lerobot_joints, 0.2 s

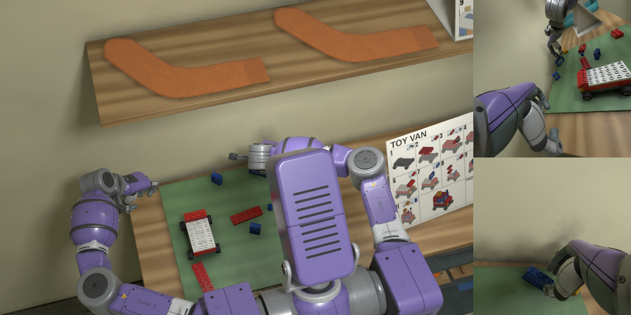R joints 123 16 -106 77 55 -82 104, 649 -73 841, 3 -2 -100, 82 -57 3, 26, tips 15 26 124, 23 67 126, 6 67 125, -10 40 66. L joints 107 59 -70 73 109 -69 -52, 587 314 892, 0 0 -100, -50 86 0, 25, tips 16 -19 107, 16 -75 108, 6 -43 74, -10 -40 66. Torso joints 346. Base. Camera -371 313 2361, 57 -16 -81, -28 -96 0
{"right_j1.pos": 122.6, "right_j2.pos": 15.9, "right_j3.pos": -105.5, "right_j4.pos": 77.3, "right_j5.pos": 54.9, "right_j6.pos": -81.9, "right_j7.pos": 103.5, "right_grip.pos": 27, "right_thumb_x.pos": 14.6, "right_thumb_y.pos": 26.0, "right_thumb_z.pos": 124.0, "right_index_x.pos": 23.3, "right_index_y.pos": 67.1, "right_index_z.pos": 125.7, "right_middle_x.pos": 6.0, "right_middle_y.pos": 67.4, "right_middle_z.pos": 125.2, "right_ring_x.pos": -9.9, "right_ring_y.pos": 40.2, "right_ring_z.pos": 65.9, "left_j1.pos": 106.6, "left_j2.pos": 59.1, "left_j3.pos": -69.8, "left_j4.pos": 73.3, "left_j5.pos": 108.8, "left_j6.pos": -69.5, "left_j7.pos": -51.7, "left_grip.pos": 26, "left_thumb_x.pos": 15.9, "left_thumb_y.pos": -19.0, "left_thumb_z.pos": 106.9, "left_index_x.pos": 16.3, "left_index_y.pos": -74.6, "left_index_z.pos": 107.7, "left_middle_x.pos": 6.2, "left_middle_y.pos": -43.5, "left_middle_z.pos": 74.2, "left_ring_x.pos": -9.8, "left_ring_y.pos": -40.1, "left_ring_z.pos": 65.9, "t1.pos": 346.2, "forward.pos": 0.0, "left.pos": 0.0, "turn_left.pos": 0.0}

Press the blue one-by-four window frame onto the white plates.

{"right_j1.pos": 121.5, "right_j2.pos": 15.9, "right_j3.pos": -105.9, "right_j4.pos": 77.2, "right_j5.pos": 53.4, "right_j6.pos": -81.3, "right_j7.pos": 104.5, "right_grip.pos": 18, "right_thumb_x.pos": 14.6, "right_thumb_y.pos": 29.8, "right_thumb_z.pos": 124.0, "right_index_x.pos": 23.3, "right_index_y.pos": 61.7, "right_index_z.pos": 125.6, "right_middle_x.pos": 6.0, "right_middle_y.pos": 62.9, "right_middle_z.pos": 125.2, "right_ring_x.pos": -9.9, "right_ring_y.pos": 40.2, "right_ring_z.pos": 66.4, "left_j1.pos": 106.6, "left_j2.pos": 59.1, "left_j3.pos": -69.8, "left_j4.pos": 73.4, "left_j5.pos": 108.8, "left_j6.pos": -69.5, "left_j7.pos": -51.6, "left_grip.pos": 27, "left_thumb_x.pos": 15.9, "left_thumb_y.pos": -18.9, "left_thumb_z.pos": 106.9, "left_index_x.pos": 16.0, "left_index_y.pos": -74.5, "left_index_z.pos": 107.6, "left_middle_x.pos": 6.2, "left_middle_y.pos": -43.9, "left_middle_z.pos": 74.0, "left_ring_x.pos": -9.8, "left_ring_y.pos": -40.1, "left_ring_z.pos": 66.3, "t1.pos": 346.2, "forward.pos": 0.0, "left.pos": 0.0, "turn_left.pos": 0.0}
